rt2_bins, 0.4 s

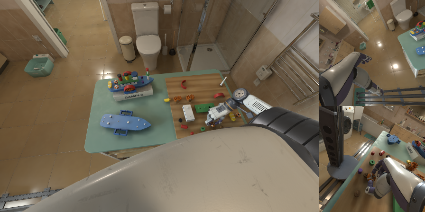R 234 -422 18, -23 14 -96, 22 97 9, 12, tips 18 27 107, 18 65 108, 6 43 69, -10 40 61, -21 39 55. L 338 506 532, 0 0 -100, -100 0 0, 96, tips 15 12 123, 21 -106 124, 4 -106 125, -13 -107 122, -28 -104 102. Base. Head -23 60. Camera 111 -26 707, 46 -19 -87, -39 -92 0

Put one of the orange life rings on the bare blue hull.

0 147 165 160 126 125 136 255 128 129 128 128 128 128 128 128 125 128 128 126 127 129 126 128 128 128 128 128 128 0 128 128 128 128 128 128 128 128 128 128 128 128 128 128 128 128 128 128 128 128
